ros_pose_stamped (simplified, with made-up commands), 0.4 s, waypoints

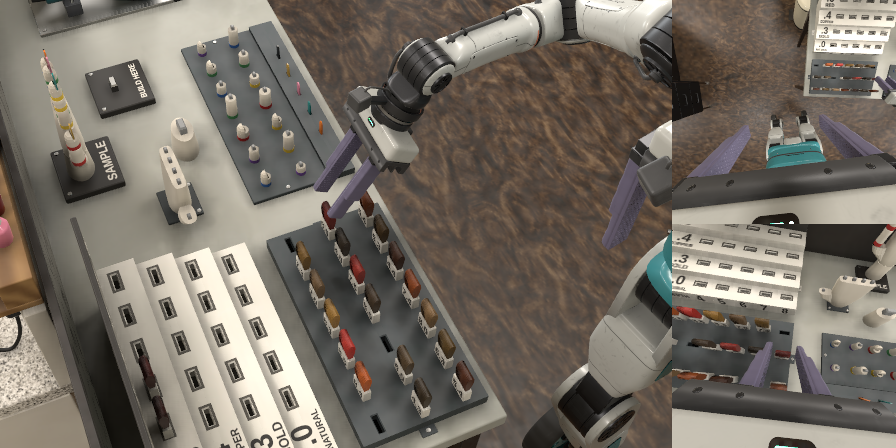R 392 -499 887, 53 -10 -84, -18 -98 0, 43. L 372 12 1297, 0 0 -100, 0 -100 0, 128. Camera 869 206 1991, -33 -48 -81, -83 56 1
right_pose: {position: {x: 0.3920, y: -0.4995, z: 0.8871}, orientation: {x: 0.956, y: -0.088, z: 0.278, w: 0.025}}
right_gripper: {position: 0.0428}
left_pose: {position: {x: 0.3724, y: 0.0124, z: 1.2974}, orientation: {x: 1.000, y: 0.000, z: 0.000, w: 0.000}}
left_gripper: {position: 0.1280}

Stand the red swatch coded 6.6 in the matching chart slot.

right_pose: {position: {x: 0.3925, y: -0.4993, z: 0.8261}, orientation: {x: 0.954, y: -0.088, z: 0.284, w: 0.025}}
left_pose: {position: {x: 0.3722, y: 0.0122, z: 1.2974}, orientation: {x: 1.000, y: 0.000, z: 0.000, w: 0.000}}
